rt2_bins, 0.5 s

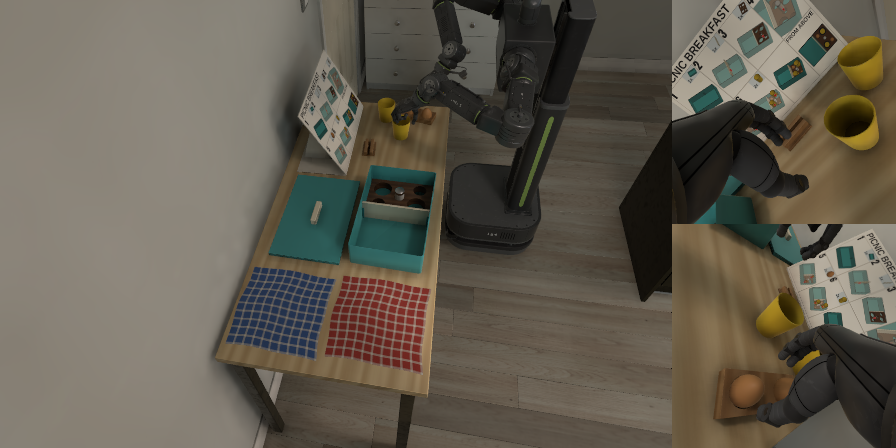R 371 143 98, 7 -8 -99, 75 66 0, 55, tips 13 6 105, 20 73 105, 5 73 105, -9 34 56, -18 33 50. L 442 342 145, 0 0 -100, -99 14 0, 44, tips 13 -11 105, 20 -68 105, 6 -68 105, -9 -34 55, -18 -33 49. Base. Camera 341 1705 1229, 18 -61 -77, -98 -20 -7

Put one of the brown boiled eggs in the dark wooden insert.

0 128 127 103 128 128 128 81 128 128 128 128 128 128 128 128 128 128 128 128 128 128 128 128 128 128 128 128 128 115 128 128 128 128 128 128 128 128 128 128 128 128 128 128 128 128 128 128
